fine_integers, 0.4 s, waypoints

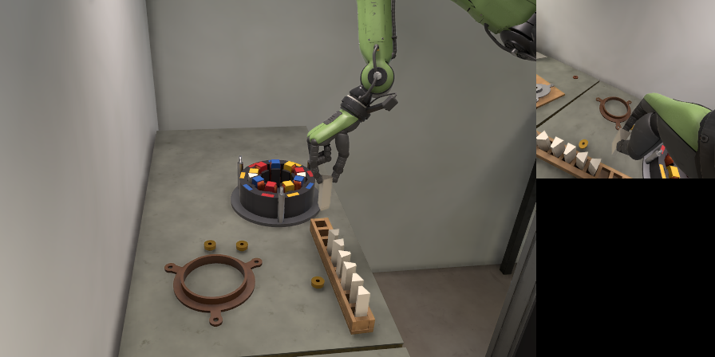R 445 -257 209, 7 23 -97, 97 -25 1, 7, tips 15 32 124, 16 62 125, 7 45 63, -10 42 56. Base. Camera 923 512 725, -35 -79 -50, -92 40 2
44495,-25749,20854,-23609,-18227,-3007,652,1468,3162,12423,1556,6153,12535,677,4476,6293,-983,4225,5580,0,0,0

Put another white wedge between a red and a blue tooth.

45702,-25673,20261,-23565,-18168,-2820,0,1997,7187,10334,2337,2336,10329,671,4431,6318,-982,4277,5576,6472,-4,-5
